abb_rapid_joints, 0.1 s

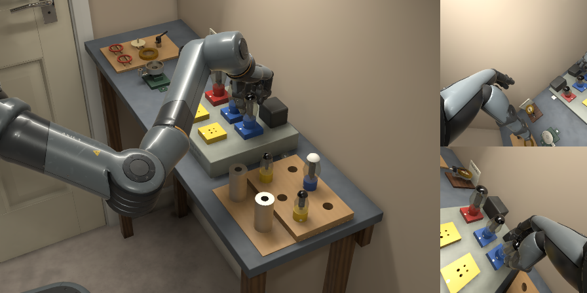R joints 53 47 -47 101 54 -67 27, 652 -85 114, 2 0 -100, 86 51 2, 36, tips 17 21 123, 26 73 125, 6 73 125, -13 42 60. L joints 94 81 -57 89 -91 86 -149, 576 230 398, 0 0 -100, -100 0 0, 96, tips 17 13 122, 29 -106 123, 6 -107 125, -18 -107 121. Torso joints 660. Camera 171 -1111 898, 29 72 -63, 93 -37 0
T_ROB_R: MoveAbsJ [53.0,46.7,-47.0,101.3,53.5,-66.8,27.0], vmax, fine, tool0;
T_ROB_R: g_MoveTo 35.9;
T_ROB_R: Set_thumb [16.5,20.9,123.3];
T_ROB_R: Set_index [25.9,73.4,124.8];
T_ROB_R: Set_middle [5.6,73.2,124.6];
T_ROB_R: Set_ring [-13.4,41.6,59.8];
T_ROB_L: MoveAbsJ [94.1,81.5,-57.1,88.9,-91.3,86.5,-149.4], vmax, fine, tool0;
T_ROB_L: g_MoveTo 96.0;
T_ROB_L: Set_thumb [16.9,12.6,122.0];
T_ROB_L: Set_index [29.1,-106.0,123.5];
T_ROB_L: Set_middle [5.6,-106.9,124.6];
T_ROB_L: Set_ring [-18.0,-107.0,121.0];
Set_torso [660.1];

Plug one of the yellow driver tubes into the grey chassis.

T_ROB_R: g_MoveTo 35.3;
T_ROB_R: Set_thumb [16.6,21.0,123.3];
T_ROB_R: Set_index [26.0,72.2,124.8];
T_ROB_R: Set_middle [5.6,72.9,124.4];
T_ROB_R: Set_ring [-13.4,40.7,64.6];
